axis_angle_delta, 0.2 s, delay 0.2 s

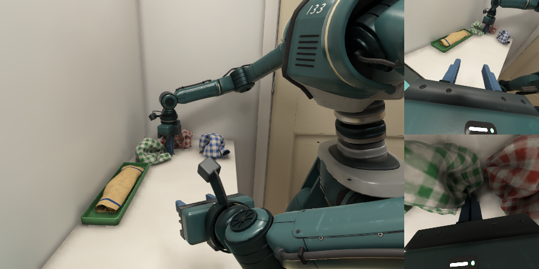R 526 -309 794, 0 -1 -100, -23 -97 1, 2. L 343 248 922, 47 -83 -32, -87 -49 -1, 50. Base. Camera 278 683 1208, 11 -94 -32, -99 -12 0

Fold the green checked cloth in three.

right position: -0.3 0.7 1.0; rotation: -0.98 -0.19 0.00 2.0; gripper: 0.1
left position: 0.0 0.0 0.0
